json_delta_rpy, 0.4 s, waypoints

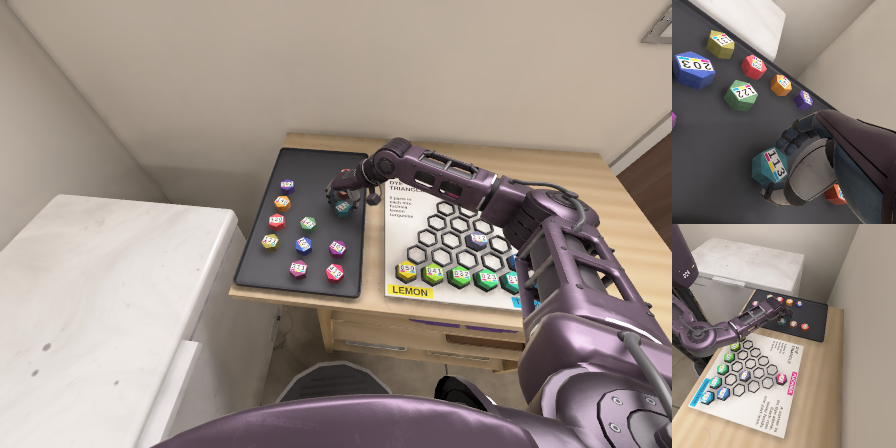R 536 -59 882, 0 0 -100, 50 86 0, 40, tips 12 13 104, 20 66 105, 5 66 105, -9 34 55, -18 33 50. Base. Camera 123 -8 1385, 57 -4 -82, -8 -100 0

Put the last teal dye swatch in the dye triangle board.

{"arm": {"position": {"x": 0.2, "y": 0.0, "z": -7.9}, "rotation": {"roll": 0.0, "pitch": -0.2, "yaw": 0.5}, "thumb": {"thumb_x": -0.1, "thumb_y": 0.1, "thumb_z": 0.0}, "index": {"index_x": -0.1, "index_y": -0.4, "index_z": 0.1}, "middle": {"middle_x": -0.1, "middle_y": -0.5, "middle_z": 0.1}, "ring": {"ring_x": 0.0, "ring_y": 0.0, "ring_z": -0.4}, "little": {"little_x": 0.2, "little_y": 0.0, "little_z": 0.1}}, "base": {"forward": 0.0, "left": 0.0, "turn_left": -0.1}}
